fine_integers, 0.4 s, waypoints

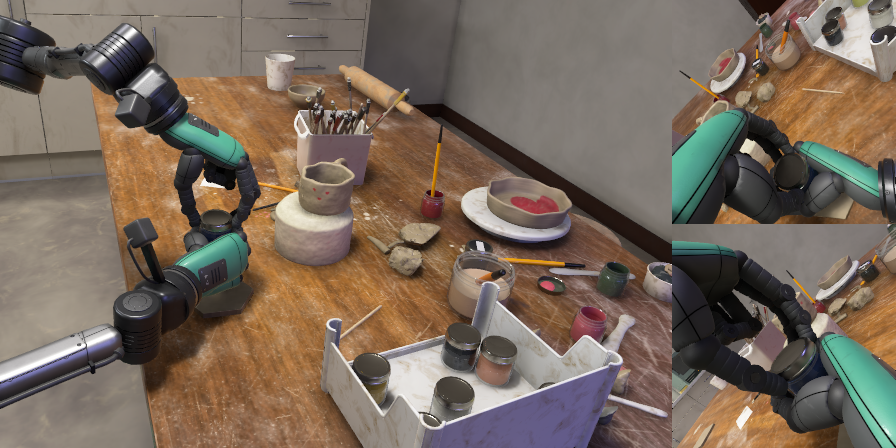R 529 19 89, 9 99 -5, 99 -9 8, 0, tips 16 41 122, 24 49 124, 5 45 122, -12 47 122, -27 49 109. L 524 -37 128, 1 -1 -100, -99 15 -1, 35, tips 14 -20 124, 23 -70 126, 6 -69 125, -10 -43 56, -22 -42 51. Camera 379 -706 506, 37 79 -49, 92 -38 9
52856,1869,8887,-12747,-12678,-13089,0,1611,4123,12230,2363,4897,12441,492,4544,12242,-1217,4733,12197,-2723,4864,10897,52429,-3739,12842,20443,-23815,212,3470,1413,-1985,12423,2289,-7012,12565,603,-6898,12504,-1002,-4307,5588,-2178,-4157,5111

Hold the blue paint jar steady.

52830,1787,8926,-12787,-12698,-13147,0,1768,4995,11967,1932,3551,11799,495,4549,12217,-1217,4807,12201,-2709,4862,10897,52432,-3722,12825,27868,-14419,153,1967,1686,-4078,11941,2177,-5911,12293,644,-6193,12275,-1014,-4335,5567,-2109,-4070,5180
